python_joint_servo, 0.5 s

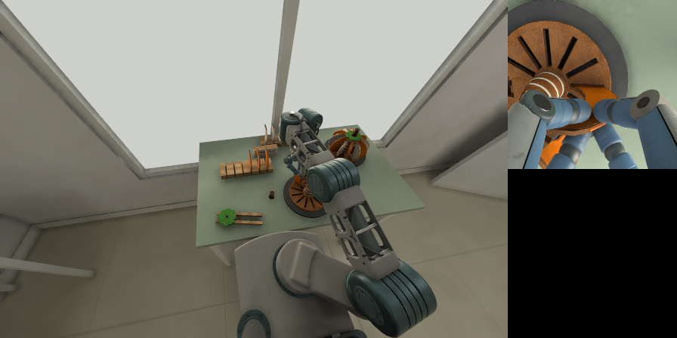R joints 125 -136 62 36 81 87 -53, 416 -138 109, -12 -8 -99, 96 -28 -9, 10, tips 0 -15 157, 15 0 156, 0 14 157, -15 0 156. Torso joints 581. Base. Camera 13 149 725, 59 -11 -80, -18 -98 0
arm.servo_j([2.174, -2.368, 1.086, 0.625, 1.407, 1.514, -0.931])
arm.gripper.move(0.010)
arm.move_thumb(0.000, -0.015, 0.157)
arm.move_index(0.015, 0.000, 0.156)
arm.move_middle(0.000, 0.014, 0.157)
arm.move_ring(-0.015, 0.000, 0.156)
torso.move(0.581)
base.move(0.000, 0.000, 0.000)

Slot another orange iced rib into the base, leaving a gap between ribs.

arm.servo_j([2.184, -2.376, 1.099, 0.612, 1.408, 1.514, -0.933])
arm.gripper.move(0.023)
arm.move_thumb(0.000, -0.022, 0.157)
arm.move_index(0.022, 0.000, 0.157)
arm.move_middle(0.000, 0.023, 0.158)
arm.move_ring(-0.022, 0.000, 0.157)
